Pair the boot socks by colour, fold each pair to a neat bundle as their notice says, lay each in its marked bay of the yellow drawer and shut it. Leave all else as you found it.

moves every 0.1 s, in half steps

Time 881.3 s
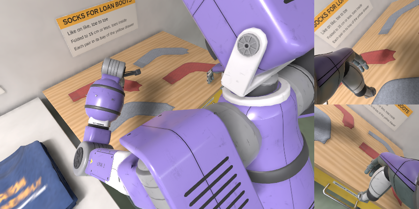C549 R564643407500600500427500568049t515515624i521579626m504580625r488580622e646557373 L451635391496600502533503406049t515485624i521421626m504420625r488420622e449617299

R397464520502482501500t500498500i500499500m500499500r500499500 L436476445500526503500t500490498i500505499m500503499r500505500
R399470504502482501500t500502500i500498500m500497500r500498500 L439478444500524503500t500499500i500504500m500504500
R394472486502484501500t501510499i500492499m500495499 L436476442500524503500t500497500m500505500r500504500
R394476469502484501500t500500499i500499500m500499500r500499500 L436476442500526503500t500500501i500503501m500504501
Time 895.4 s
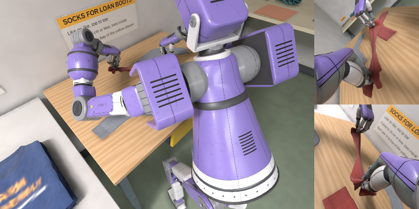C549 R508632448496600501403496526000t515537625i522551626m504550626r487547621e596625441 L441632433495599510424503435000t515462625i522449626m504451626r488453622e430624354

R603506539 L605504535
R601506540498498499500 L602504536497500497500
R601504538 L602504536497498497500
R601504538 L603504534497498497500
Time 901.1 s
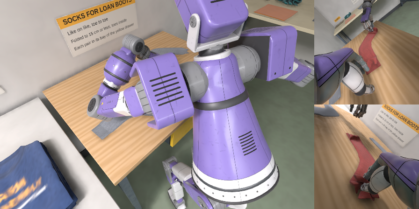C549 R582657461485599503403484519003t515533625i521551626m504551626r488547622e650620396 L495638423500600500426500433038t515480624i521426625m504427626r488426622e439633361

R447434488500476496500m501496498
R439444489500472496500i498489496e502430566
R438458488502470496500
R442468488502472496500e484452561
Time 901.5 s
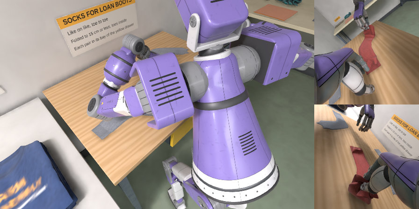C549 R569643458488599501401488498002t515534625i521552626m504551626r488547622e650606409 L495638423500600500426500433038t515480624i521426625m504427626r488426622e439633361

R448478488501476498500e467510551 L498500499
R448482490501478498500e455546548
R438486488501474498500m500496498
R428488486502468496500
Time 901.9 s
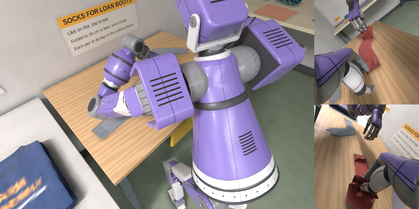C549 R558639455490600500402491481002t515534625i521552626m504551625r488547622e642612420 L495638423500600500426500433038t515480624i521426625m504427626r488426622e439633361

R419494485502464495500
R419502485502466495500
R422512483502466495500
R420522483502464495500e414518547
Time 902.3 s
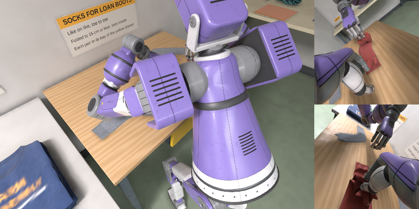C549 R541639451495600499410495457002t516534625i521551626m504550625r488547622e622621432 L495638423500600500426500433038t515480624i521426625m504427626r488426622e439633361

R426534485501466494500
R432546486501470494500
R442558488502474496500
R453570488503480499500
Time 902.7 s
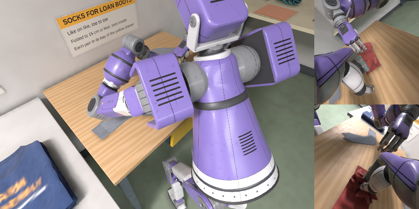C549 R527648448499600499422499437002t516534625i521551626m504550625r488547622e606625438 L495638423500600500426500433038t515480624i521426625m504427626r488426622e439633361

R468558493501488498500t500514496i500492497m500499499r499502500
R486532496t499504498i500503500m500507500r499511501
R497510501t499495499i500513500m500512500r500515500
Rt499493499i500515501m500512500r500514500
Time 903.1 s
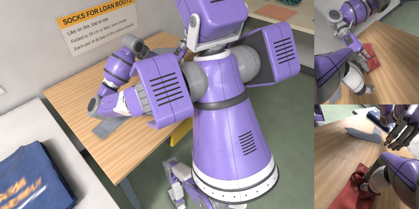C549 R523657447500600500426500433007t516533625i521555627m504557625r487557622e602628437 L495638423500600500426500433038t515480624i521426625m504427626r488426622e439633361

Rt499492499i500516499m500511500r501508499
Ri500507499r500507499
Rt500498500
Rr500503500
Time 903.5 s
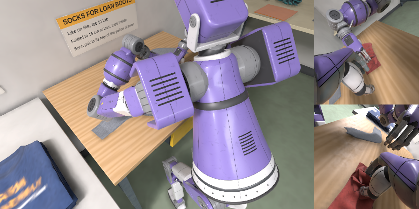C549 R523657447500600500426500433027t515526624i521568626m504567625r487567621e602628437 L495638423500600500426500433038t515480624i521426625m504427626r488426622e439633361

R502490501t500496501i500503500m500504501r500505500 L502500501
R504464502t500493500i500507500m500508500r500508500
R509442508500502500500 L507500505
R523436521500506500500t500496500 L514500513
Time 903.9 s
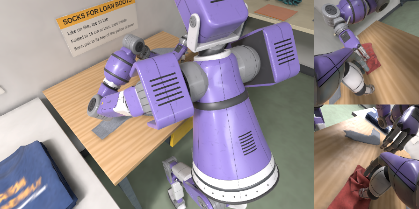C549 R524652448500600500426500433037t515521624i521573626m504573625r487574621e602626439 L495638423500600500426500433038t515480624i521426625m504427626r488426622e439633362

R539444536500512500500 L523500521
R556450553500518500500 L535500530
R569458563500522500500 L546502540
R576466570500526500500 L560502548499500502500
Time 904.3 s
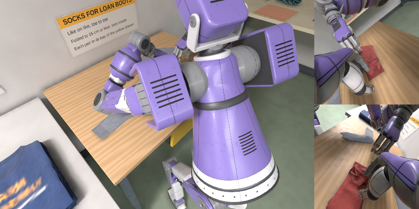C549 R535639458500600500418500443042t515518625i521575626m504575625r487576621e609619440 L502638430500600500426500433038t515480624i521426625m504427626r488426622e444633370

R580476572500526500500 L567504556
R584484574500526500500 L578508562499500502500
R584490574500526500500 L582510566497500501500
R584492574501526498500 L590510570497500503500e561470570
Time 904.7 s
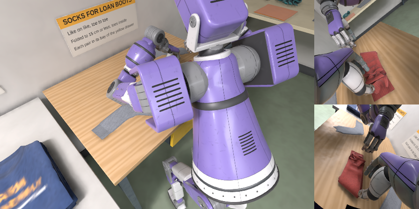C549 R552635474499600500408499460042t515518625i521575626m504575625r487576621e618614438 L518640443498600498426497433038t515480624i521426625m504427626r488426622e457631385

R582494573501524498500 L587510571e559462565
R582494573500526500500 L587508571501500503500
R585494574500526500500 L589510571499500502500
R584494572503526499500 L588510569499500502500e575454552
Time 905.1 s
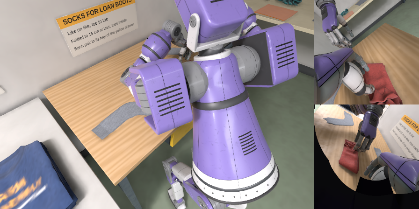C549 R569634490499600499403499477042t515518625i521575626m504575625r487576621e622610438 L536642458496600495426494433038t515480624i521426625m504427626r488426622e471624398

R573494562503522499500 L576510561499500502500e556442546
R538496534501512498500 L539504535e526462525
L510500511
R496500498
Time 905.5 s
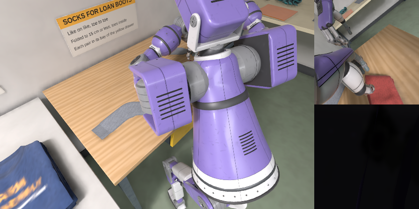C549 R578633498499600499401499488042t515518625i521575626m504575625r487576621e622607439 L546643466494600494426492434038t515480624i521426625m504427626r488426622e479615404

hold
hold
hold
R499500502 L500500500
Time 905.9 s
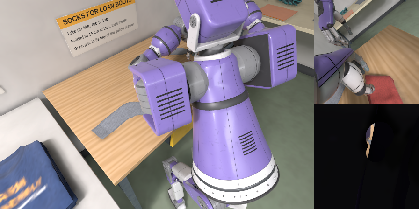C549 R578633498500600500401500488042t515518625i521575626m504575625r487576621e622607439 L545643466495600495426493433038t515480624i521426625m504427626r488426622e479616404

R501502503
hold
R500500500
hold
L500502500
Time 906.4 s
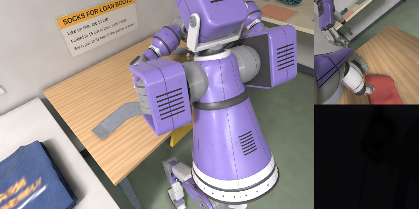C549 R578633498500600500401500488042t515518625i521575626m504575625r487576621e622607439 L545643466495600495426493433038t515480624i521426625m504427626r488426622e479616404

L505526504e496498500
L508556506e494498499
L508568508e492498499
L507560505e496500500
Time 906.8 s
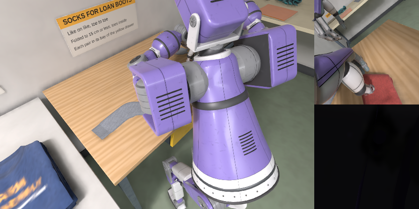C549 R578633498500600500401500488042t515518625i521575626m504575625r487576621e622607439 L547653467495600495426493434038t515480624i521426625m504427626r488426622e478615404

L505550504e496498500
L501540503t500498500i500501500m500502499r500502500e493494501
L499524502t500495500i500504500m500506499r500505500e493490501
L498510499m500505500r500505500e491490500
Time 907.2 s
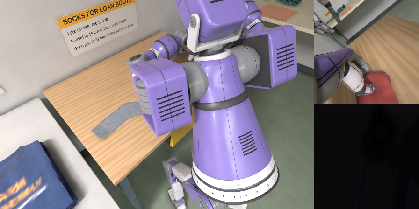C549 R578633498500600500401500488042t515518625i521575626m504575625r487576621e622607439 L547660468495600495426493433034t515479624i521429625m504430625r488429622e477614405

Lt500495500i500504500r500505500e491490500
L498506499501500498500t500495500i500504500m500504500r500505500
L498506499t500495500i500504500m500505500r500506500e489492500
L498506499501500498500t500494500i500504500m500505500r500506500e490486502
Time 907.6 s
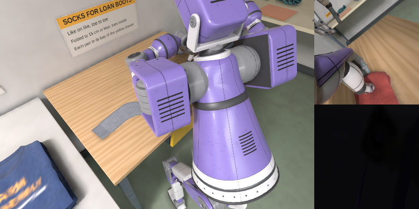C549 R578633498500600500401500488042t515518625i521575626m504575625r487576621e622607439 L547660468496600496426494433028t515477625i521434625m504434625r488435622e475612405

L498506499t500499499i500504500m500505500r500506500e491490500
L498506499501500498500i500504500m500505500r500506500e492494499
L496506498i500504501m500505500r500506500e492498499
L496506498503500499500i500504500m500506500r500506500e492498499
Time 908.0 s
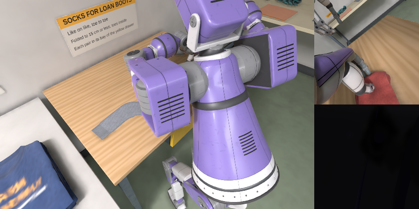C549 R578633498500600500401500488042t515518625i521575626m504575625r487576621e622607439 L547660467496600496426495433024t516477624i521438626m504439626r488443622e474609405

L499506497i500505500m500506500r500506499e495504498
L499506497i500506500m500506500r500506499
L497506497i500506500m500507500r500506500
L495506496501500498500i500507499m500507499r500505500
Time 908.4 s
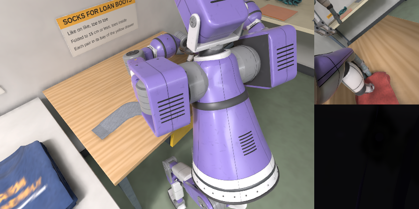C549 R578633498500600500401500488042t515518625i521575626m504575625r487576621e622607439 L547660467497600498426496433017t516477624i521444626m503446627r487450622e473609405

Li500507499m501507499r500504500
L496506498i500506499m501507499
L489484491502500496500i500506499
L478456481505500493500t500495500i500503499m500502498
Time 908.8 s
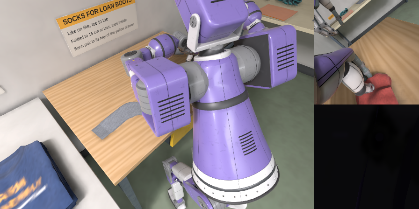C549 R579633498500600500401500488042t515518625i521575626m504575625r487576621e622607439 L545657466499600499426498433012t515478624i521450625m504452626r487453622e471610404

L467440475509500489500t500489499i499504498m500503498
L462440468513500484500t500485498i499506498m500504499
L454450460515500480500t501486497i500505498m500505499
L449460458518500479500t501487497i500505498
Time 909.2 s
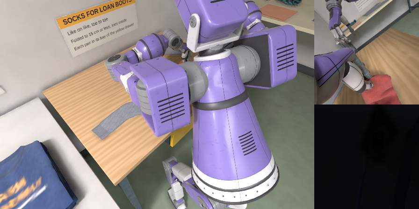C549 R578633498500600500401500488042t515518625i521575626m504575625r487576621e622607439 L537646459510599510427514434003t516471624i521453625m504453626r487453622e456609397

L443468456519500478500i499507497
L440474452519500476500t500488497
L441486450519500476500t500487497
L439498449519500476500
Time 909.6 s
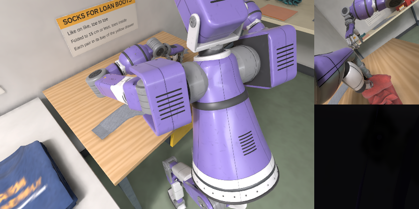C549 R578633498500600500401500488042t515518625i521575626m504575625r487576621e622607439 L526641449527593524431536437003t515470624i521452625m503453626r487453622e439615380

L438512451521502477500
L444526454521502477500
L453540462515500480500
L462552468511500485500
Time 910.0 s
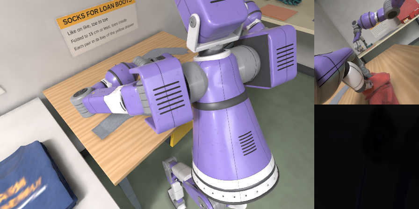C549 R578633498500600500401500488042t515518625i521575626m504575625r487576621e622607439 L515646440540584537438554444003t515470624i521452625m503452626r487453622e429620358

L472544479507500490500t500491498i500504498m501500498r500497500
L485524489t500498499i500490502m500490499r500489501
L495510496t500503500i500484501m500485500r500485501
Lt499505500i500483500m500483500r500484500
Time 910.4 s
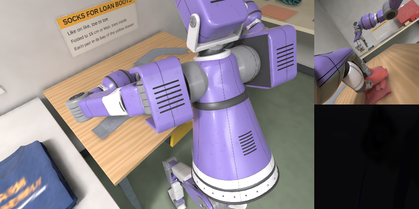C549 R578633498500600500401500488042t515518625i521575626m504575625r487576621e622607439 L512651438543582539440558445011t516469624i521443626m504443625r487443622e427619352

Lt499505501
Lm500495499r500494499
Li500499500m500499500
hold
L495492496t500503500i500497500m500497500r500497500
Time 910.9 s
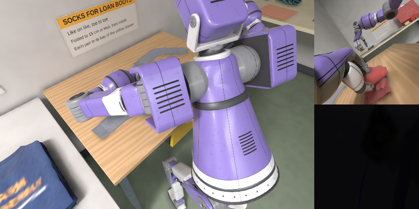C549 R578633498500600500401500488042t515518625i521575626m504575625r487576621e622607439 L512651438543582538439557445027t515474625i521433626m504432625r487432621e427619352

L482472486t500508500i500492500m500492500r500492500
L473452477498500504500
L475440478491500511500
R497500501 L479440489483500519500t500499500i500501500m500501500r500501500
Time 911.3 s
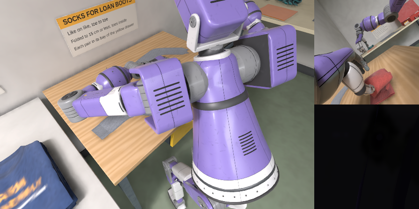C549 R578633498500600500401500488042t515518625i521575626m504575625r487576621e622607439 L508642434540584536438554443041t515481625i521425626m504425625r487425621e424613349

R489502506 L479444508478500525500
R474506510502502501500 L472456529476498525500
R457508518504506502500 L461476550480494520500
R442508523505508502500 L448492569485492515500
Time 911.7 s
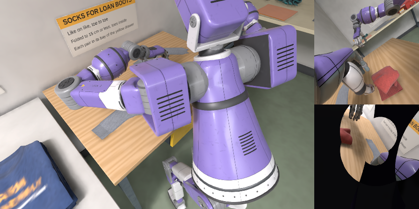C549 R573634500499600501401499489042t515518625i521575626m504575625r487576621e619608440 L501634439525594523432534435038t515479625i521427626m504427625r487427621e423604357

R432510527506510501500e468502514 L439504585488490512500e515480550
R429512528506508501500 L435510589488490512500
R428512530505508502500 L433512593487490514500
R426512529505510502500 L435514594485490513500
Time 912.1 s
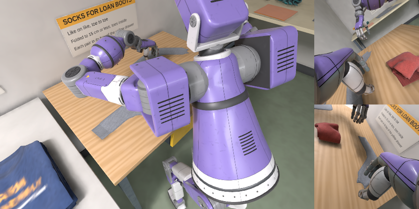C549 R558636506499600505400499496042t515518625i521575626m504575625r487576621e610608444 L487636456515598514434521428037t515479625i521427626m504427625r487427621e427601369

R426510529507510503500 L436512592487490514500
R426510529507508503500 L434512591487490514500
R427512527507508503500 L432512595489490515500e555478574
R438510523505508502500 L445512581490490513500e555476568
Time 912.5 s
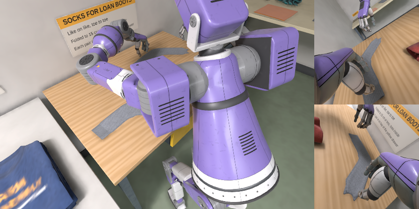C549 R545638511497600508400497501042t515518625i521575626m504575625r487576621e599609447 L474638473507600505437509423037t515479625i521427626m504427625r487427621e437598384

R468506514 L470508544
hold
hold
hold
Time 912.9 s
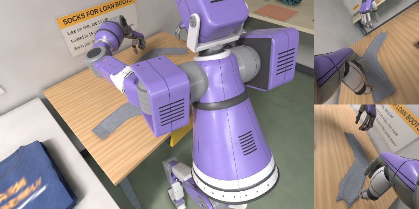C549 R538639514497599510400496504042t515518625i521575626m504575625r487576621e596609448 L469639481503600502439503421037t515479625i521427626m504427625r487427621e441596389

hold
R498542499 L499542502
R498582499 L497582501
R498594499 L498594499
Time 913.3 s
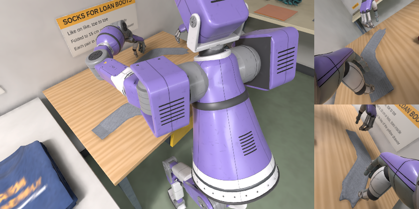C549 R538648514497599510400496504042t515518625i521575626m504575625r487576621e596613447 L468648481502600502439503421037t515479625i521427626m504427625r487427621e442601389

R499574502 L497574501
R501556498 L500556500
R499544497t500504500i500496500m500498500r500498500 L502544501t500496500i500503500m500503500r500503500
R498524499t500507500i500494500m500495500r500496500 L501522503t500494500i500506500m500505500r500505500
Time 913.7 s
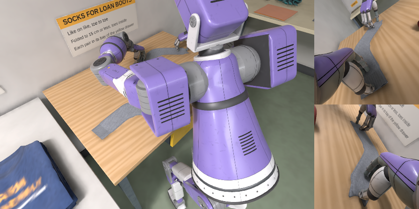C549 R538659514497599510400496504042t515518625i521575626m504575625r487576621e594617445 L468659481502600503439503421037t515479625i521427626m504427625r487427621e444607389

R495510502i500494500r500496500 L503508503m500505500r500505500
R492510503i500494500m500495500r500496500 L504510506t501500500i500506500m500505500r500505500
R490510502t501506500i500494500m500495500r500496500 L505510509i500506500m500505500r500505500
R493510501i500494500m500495500r500496500 L506510507i500506500m500505500r500505500
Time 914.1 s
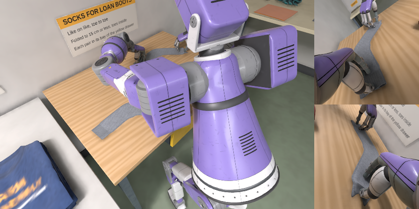C549 R537660514497599511400497504030t514522625i521566626m504568625r487570621e593617445 L469660482502600503439503420029t515478625i521435626m504434625r487434621e446607390

R493510501t501506499i500494499m500495500r500496500 L504510506i500506500m500505500r500505500
R493510501t501507499i500493499m500495500r500496500 L504510506i500506500m500505500r500505500
R491510500i500494500m500495500r500496500 L504510506i500506500m500506500r500505500
R491508500m500495500r500496500 L504510506i500507500m500506500r500505500
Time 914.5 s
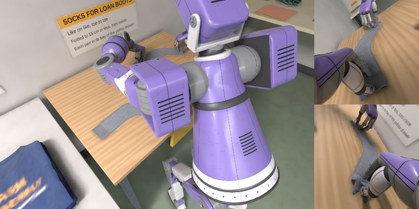C549 R535660514497599511400496504017t514528624i521559625m504562625r487565621e592617445 L470660483502600502439503420024t515480625i521443626m504441626r487440622e447607391

R493508501t501504500i500495500m500495500r500496500 L504510506i500507500m500506500r500505500
R494508499i500495500m500495500r500496500 L507510505i500507499m500506500r500505500
R494508499t501504500i500495500m500495500r500496500 L507510505i500507498m500506499r500505500
R493508501t501504500i500495500m500495500r500496500 L504510506m500506499r500505500
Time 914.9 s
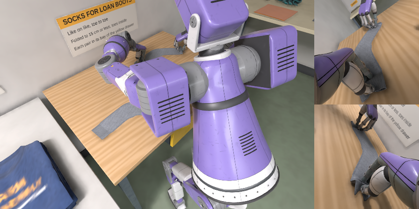C549 R534660514496599511400496504009t514531624i521553625m504557625r487560621e591617445 L470660484502600503439503421017t514480625i522450626m504447626r487446622e448607392

R495508502t501505500i500495499m500495500r500496500 Lt501493499i499501499m500501499r500506500
R496508500t501505500m500495500r500496500 Lt501488498i499502499m500501499
R496508500t501505500m500495500r500496500 L502508501t501484497i499504498m501501499
Rt501506500m500495500r500495500 L502508501t501486497i499505498m501502499
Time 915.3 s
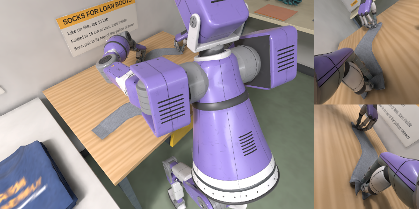C549 R533660514497599511400496504001t514533625i521549625m504550626r487555621e590617446 L471661484502600503439503421003t515471623i521454624m504451624r487452622e449607393

Rt501506498m500499499r500492500 Lt501490498i500505498m500503499
Rt502511497i499495498m500497498
Rt502515495i499492497m501496497
Lt501491498m500502500
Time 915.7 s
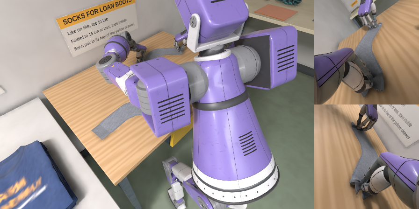C549 R533660514497599511400496504000t514535625i521549625m504549625r487547621e590617446 L471661484502600503439503421000t515468623i522454624m504453624r487453622e449607393

L500504500
R500484500 L500480500e491482500
R500452500 L500450500
R500418500 L499418502m500502500
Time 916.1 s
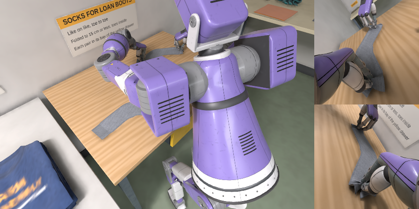C549 R533658514497599510400497504000t514535625i521548625m505548625r487547621e591616446 L471658485502600503439503421000t515468623i522454624m504454624r487453622e447604393

R500400500 L500402500
R500390500e506450516 L500390500t501491498
R500394500e504446517 L500394500
R500422500 L500422500
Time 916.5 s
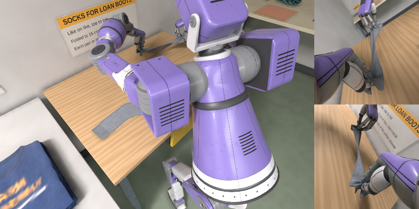C549 R533635514497599511400496504000t514535625i521548625m505548625r487547621e592606449 L471634485502600503439504420000t516467624i522454624m504454625r487453622e445594393

R500468500 L501468498m501502499
hold
hold
R500500500
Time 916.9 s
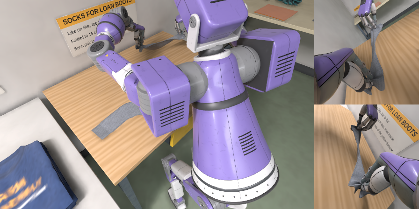C549 R533631514497599510400496504000t514535625i521548625m505548625r487547621e592604450 L471630485502600503439503421000t516467624i522454624m505454625r487453622e445592393

hold
hold
hold
hold
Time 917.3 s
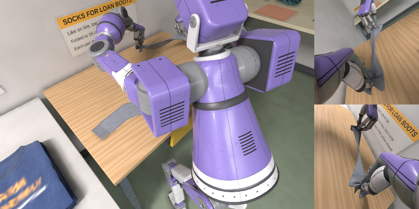C549 R533630514497599510400496504000t514535625i521548625m505548625r487547621e592604450 L471630484502600503439503421000t516467624i522454624m505454625r487453622e445592393

L500500500 B493502508
B480506522
B466509539
B454512552
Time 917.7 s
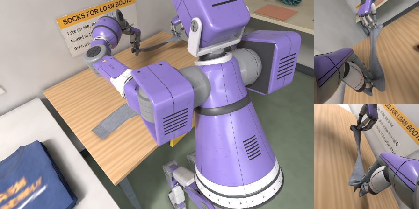C549 R524631506496599510400496498000t514535625i521548625m505548625r487547621e586604445 L464631473502600502444503417000t516467624i522454624m505454625r487453622e443592380

B445514561
B441514566
B444513564
B449512558
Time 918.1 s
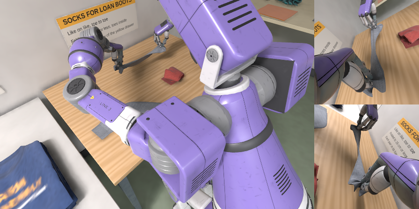C549 R498630474494599509402496480000t514535625i521548625m505548625r487547621e571604426 L445630430502600503460504408000t515467624i522454624m505454625r487453622e442592336

B459511547
B472508532
B487503515
hold
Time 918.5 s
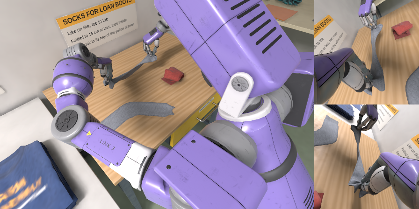C549 R487630455493599509405496470000t514535625i521548625m505548625r487547621e564604415 L439630406501600504470504405000t515467624i522454624m505454625r487453622e445592312

hold
hold
hold
hold
